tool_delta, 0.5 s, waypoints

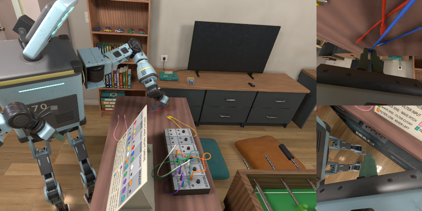R -376 596 610, 33 85 41, 77 0 -63, 0. L 101 739 1151, 44 72 53, -77 1 63, 8. Base. Camera 781, 4 55 83, 100 -7 0

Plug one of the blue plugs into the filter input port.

R500500500500500500501 L480513407485538478492 B500500500
